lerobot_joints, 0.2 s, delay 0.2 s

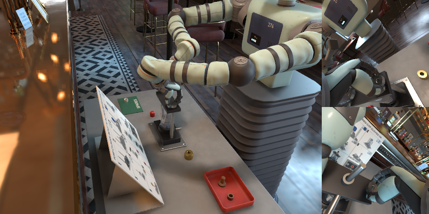R joints 77 35 -79 104 81 -114 145, 480 -64 212, 0 0 -100, 93 -37 0, 22, tips 13 21 104, 20 57 105, 5 56 105. L joints 77 19 -64 45 156 -132 -70, 481 60 212, 0 -1 -100, 94 34 -1, 23, tips 14 -21 104, 20 -57 105, 5 -56 105. Torso joints 351. Base. Camera 783 818 750, -26 -78 -56, -95 31 1
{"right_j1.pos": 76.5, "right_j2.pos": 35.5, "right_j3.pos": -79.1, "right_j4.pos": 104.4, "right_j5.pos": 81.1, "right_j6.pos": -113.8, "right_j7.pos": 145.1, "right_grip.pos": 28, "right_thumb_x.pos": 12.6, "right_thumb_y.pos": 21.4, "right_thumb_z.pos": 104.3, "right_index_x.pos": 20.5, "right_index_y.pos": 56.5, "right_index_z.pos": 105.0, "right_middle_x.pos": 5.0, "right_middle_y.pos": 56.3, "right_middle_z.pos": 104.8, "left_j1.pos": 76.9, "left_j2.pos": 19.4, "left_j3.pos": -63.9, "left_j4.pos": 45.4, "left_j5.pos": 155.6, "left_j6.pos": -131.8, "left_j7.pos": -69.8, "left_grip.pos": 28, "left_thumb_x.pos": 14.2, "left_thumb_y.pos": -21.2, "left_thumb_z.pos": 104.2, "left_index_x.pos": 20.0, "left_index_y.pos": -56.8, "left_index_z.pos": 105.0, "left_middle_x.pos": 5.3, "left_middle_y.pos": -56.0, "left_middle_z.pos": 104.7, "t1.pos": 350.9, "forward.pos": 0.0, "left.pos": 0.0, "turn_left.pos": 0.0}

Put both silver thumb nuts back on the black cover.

{"right_j1.pos": 72.9, "right_j2.pos": 40.3, "right_j3.pos": -76.5, "right_j4.pos": 108.5, "right_j5.pos": 71.0, "right_j6.pos": -100.0, "right_j7.pos": 122.2, "right_grip.pos": 35, "right_thumb_x.pos": 12.5, "right_thumb_y.pos": 17.9, "right_thumb_z.pos": 104.5, "right_index_x.pos": 20.3, "right_index_y.pos": 59.6, "right_index_z.pos": 105.0, "right_middle_x.pos": 5.0, "right_middle_y.pos": 59.7, "right_middle_z.pos": 104.9, "left_j1.pos": 72.7, "left_j2.pos": 25.8, "left_j3.pos": -60.9, "left_j4.pos": 56.2, "left_j5.pos": 147.8, "left_j6.pos": -116.2, "left_j7.pos": -61.0, "left_grip.pos": 35, "left_thumb_x.pos": 14.5, "left_thumb_y.pos": -18.1, "left_thumb_z.pos": 104.3, "left_index_x.pos": 20.4, "left_index_y.pos": -60.1, "left_index_z.pos": 105.1, "left_middle_x.pos": 5.4, "left_middle_y.pos": -58.7, "left_middle_z.pos": 104.9, "t1.pos": 350.9, "forward.pos": 0.1, "left.pos": 0.2, "turn_left.pos": 0.0}
